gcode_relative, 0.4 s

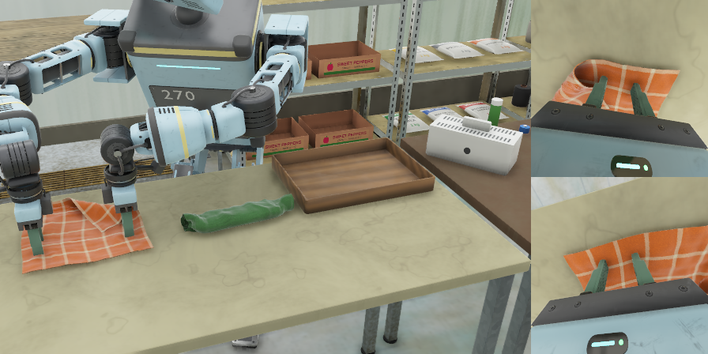R 642 -229 13, 1 0 -100, -89 -46 -1, 42. L 549 -57 13, 1 -1 -100, 89 45 0, 42. Base. Camera 1589 417 757, -86 -13 -49, -15 99 0

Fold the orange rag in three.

T1 G91 G1 X-1.7 Y-1.3 Z0.4 A0.4 B0.5 C0.0 S32.4
T2 G91 G1 X-1.8 Y-1.3 Z0.0 A-0.1 B0.0 C0.0 S31.8
